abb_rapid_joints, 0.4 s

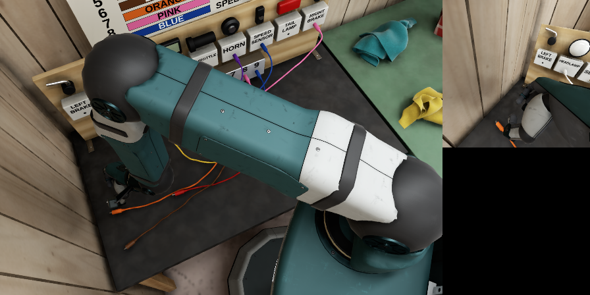R joints -1 68 109 -42 45, 592 45 158, 24 43 -87, 83 -55 -4, 15, tips 17 26 107, 17 69 108, 6 44 74. Torso joints 935. Base. Camera 188 181 990, 21 -39 -90, -92 -39 -4
MoveAbsJ [-1.1,68.2,109.4,-41.6,45.1], vmax, fine, tool0;
g_MoveTo 14.9;
Set_thumb [17.0,26.1,106.9];
Set_index [17.4,68.5,108.0];
Set_middle [6.3,43.6,74.2];
Set_torso [935.0];
Set_base [0.0,0.0,0.0];

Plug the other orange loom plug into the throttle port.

MoveAbsJ [-2.0,83.0,96.0,-43.6,45.1], vmax, fine, tool0;
Set_thumb [17.0,25.9,106.9];
Set_index [17.4,68.6,108.0];
Set_middle [6.1,43.9,74.0];
Set_base [0.2,-0.1,0.0];
